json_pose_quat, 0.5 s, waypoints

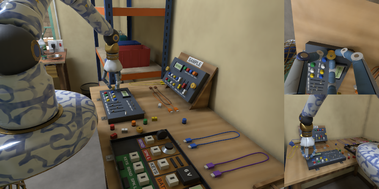R 354 400 47, 0 1 -100, 95 -31 0, 25, tips 0 -21 145, 17 9 146, -18 12 145. Base. Camera 200 -479 426, 30 85 -43, 95 -32 1
{"arm": {"position": [0.354, 0.400, 0.047], "rotation": [0.002, -0.810, -0.586, -0.002], "gripper": 0.025, "thumb": [0.000, -0.021, 0.145], "index": [0.017, 0.009, 0.146], "middle": [-0.018, 0.012, 0.145]}, "base": [0.000, 0.000, 0.000]}

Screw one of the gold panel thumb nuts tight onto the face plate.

{"arm": {"position": [0.354, 0.400, 0.039], "rotation": [0.002, -0.611, -0.792, -0.003], "thumb": [0.000, -0.020, 0.146], "index": [0.017, 0.009, 0.145]}}
